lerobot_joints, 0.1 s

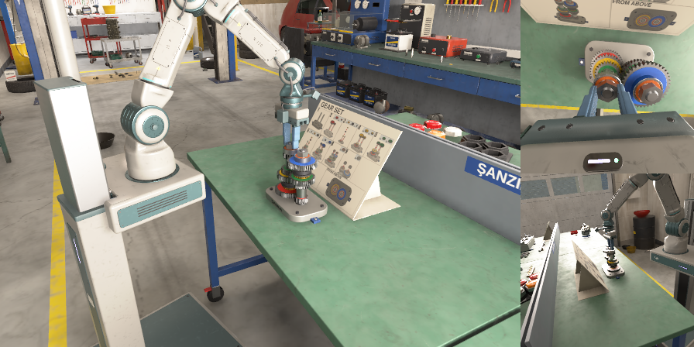R joints 2 24 -39 115 20 48 134, 423 -249 205, 0 0 -100, -11 -99 0, 31. Torso joints 600. Base. Camera -400 -1052 644, 59 68 -43, 75 -66 -2
{"j1.pos": 2.1, "j2.pos": 24.1, "j3.pos": -39.4, "j4.pos": 114.6, "j5.pos": 20.3, "j6.pos": 48.3, "j7.pos": 133.5, "grip.pos": 28, "t1.pos": 599.7, "forward.pos": 0.0, "left.pos": 0.0, "turn_left.pos": 0.0}

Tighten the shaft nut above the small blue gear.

{"j1.pos": 1.7, "j2.pos": 23.9, "j3.pos": -39.7, "j4.pos": 114.9, "j5.pos": 20.2, "j6.pos": 47.7, "j7.pos": 134.2, "grip.pos": 55, "t1.pos": 599.7, "forward.pos": 0.0, "left.pos": 0.0, "turn_left.pos": 0.0}
